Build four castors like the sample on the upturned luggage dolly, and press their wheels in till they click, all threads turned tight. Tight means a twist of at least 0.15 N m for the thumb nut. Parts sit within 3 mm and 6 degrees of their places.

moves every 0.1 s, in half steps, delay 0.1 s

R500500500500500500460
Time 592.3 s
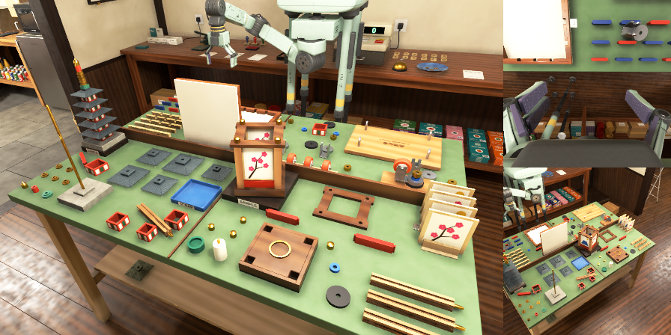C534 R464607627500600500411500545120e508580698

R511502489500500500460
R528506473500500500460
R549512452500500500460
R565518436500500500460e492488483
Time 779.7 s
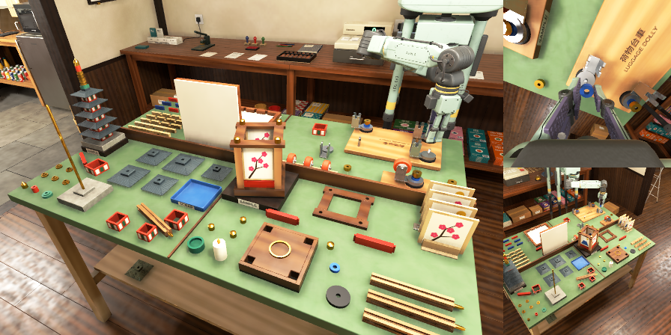C534 R645632481500600500501500600022e615579565

R500500500500498500500
hold
hold
hold
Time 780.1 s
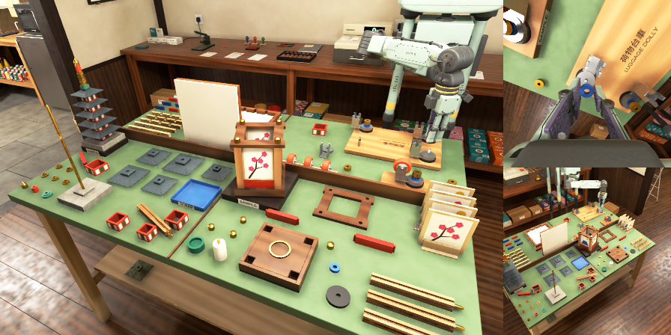C534 R645632481500600500500500600022e615579565

R502518498
R505534495500502500500
R504538497
R502532498
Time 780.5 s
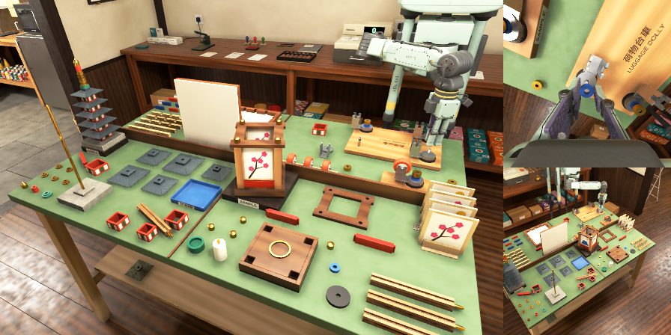C534 R646636480500600501501499600022e614580565

R500526500
R500524500
R500522500
R500522500e498504502
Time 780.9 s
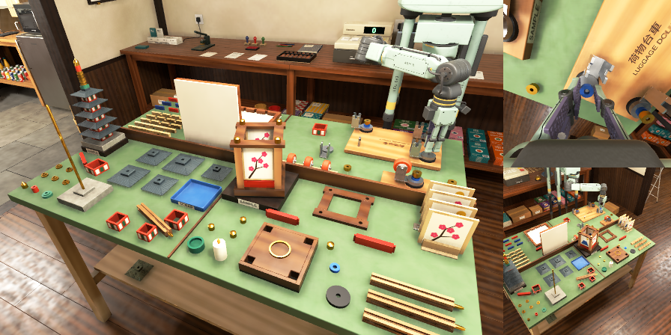C534 R646642480500600500501500600022e614583564

R500520500
R500518500
R500512500
hold
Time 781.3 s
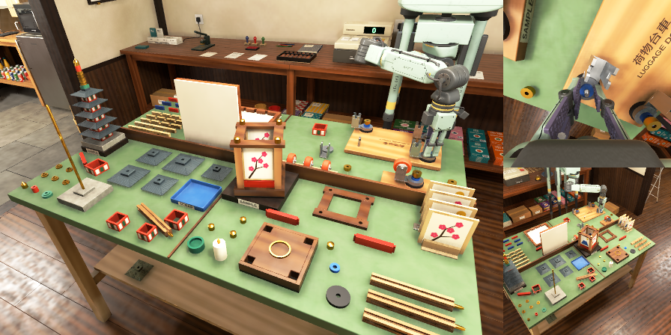C534 R646646480500600500501500600022e613585564

hold
R500502500500500500540
hold
hold
hold
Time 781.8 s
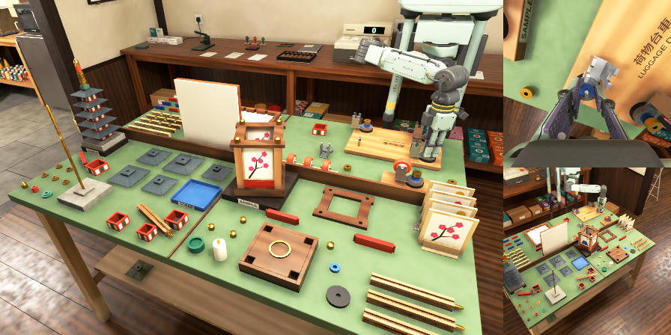C534 R646646480500600500501500600026e613585564

hold
hold
hold
hold
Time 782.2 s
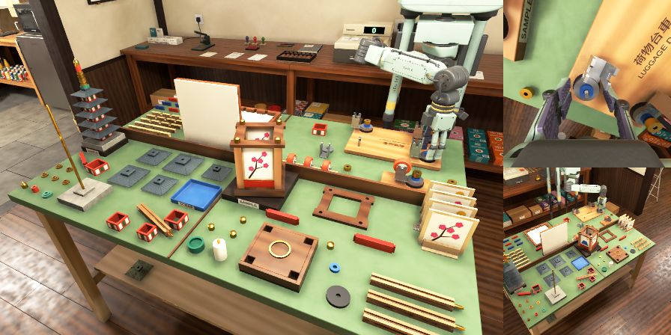C534 R646646480500600500501500600060e613585564

R500486500
R500464500
R500438500
R502418498500498500500e514462502
